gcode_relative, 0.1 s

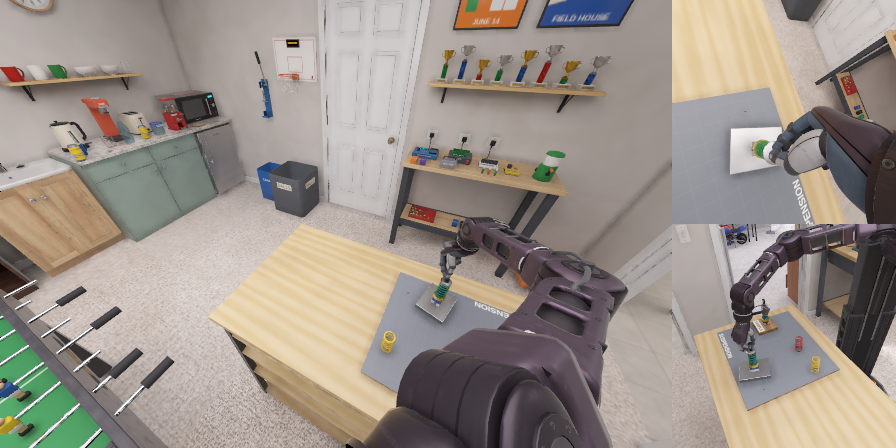R 220 -638 177, -33 26 -91, 72 -55 -42, 3, tips 18 33 103, 19 44 105, 7 53 105, -8 36 47, -18 35 43. Base. Head -42 38. Camera 114 -59 751, 58 -52 -62, -67 -74 0

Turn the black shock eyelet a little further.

G91 G1 X0.8 Y-0.9 Z-0.6 A-0.1 B-0.1 C-1.3 S0.0
M100 (thumb) -0.8 -5.0 2.1
M100 (index) 0.4 1.6 0.8
M100 (middle) 1.1 4.3 2.1
